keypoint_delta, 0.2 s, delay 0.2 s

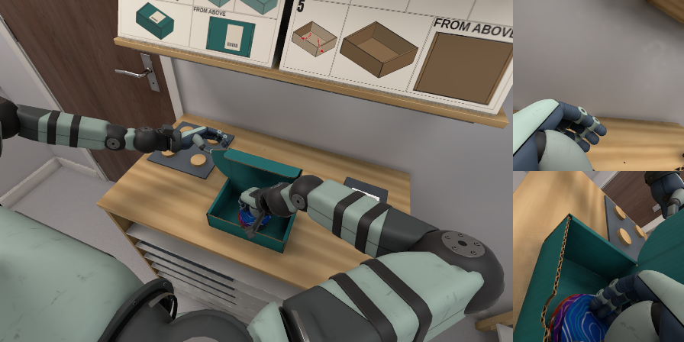R -1 603 370, 0 100 1, -59 0 80, 38, tips 13 13 104, 17 63 105, 3 64 105, -10 65 102. L -90 508 538, 88 35 -32, -34 0 -94, 43, tips 12 -12 104, 17 -67 105, 3 -67 105, -11 -67 102. Base. Camera 645, 2 75 66, 100 -2 0

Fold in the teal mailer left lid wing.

R502511498497500502503501495t500506500i500501500m500499500r500500500 L494501483497499494501499502t500499500i500501500m500501500r500500500 B500500500
